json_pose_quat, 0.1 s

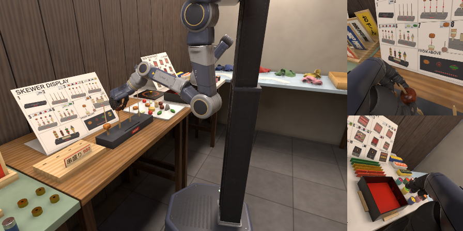R 41 -560 253, 15 -31 -94, 40 -85 34, 96, tips 15 -12 123, 21 106 124, 4 106 125, -13 107 122, -28 104 102. L 457 92 145, 24 -21 -95, -88 -46 -12, 13, tips 16 -28 124, 15 -66 125, 7 -45 63, -11 -43 56, -22 -42 51. Base. Camera 40 967 497, 16 -91 -39, -99 -17 -1
{"right": {"position": [0.041, -0.560, 0.253], "rotation": [0.170, 0.961, 0.213, 0.038], "gripper": 0.096, "thumb": [0.015, -0.012, 0.123], "index": [0.021, 0.106, 0.124], "middle": [0.004, 0.106, 0.125], "ring": [-0.013, 0.107, 0.122], "little": [-0.028, 0.104, 0.102]}, "left": {"position": [0.457, 0.092, 0.145], "rotation": [0.025, 0.840, -0.519, 0.158], "gripper": 0.013, "thumb": [0.016, -0.028, 0.124], "index": [0.015, -0.066, 0.125], "middle": [0.007, -0.045, 0.063], "ring": [-0.011, -0.043, 0.056], "little": [-0.022, -0.042, 0.051]}, "base": [0.000, 0.000, 0.000]}

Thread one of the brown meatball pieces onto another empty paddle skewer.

{"left": {"position": [0.458, 0.092, 0.118], "gripper": 0.000, "thumb": [0.016, -0.037, 0.121], "index": [0.017, -0.056, 0.123], "ring": [-0.011, -0.043, 0.055]}}
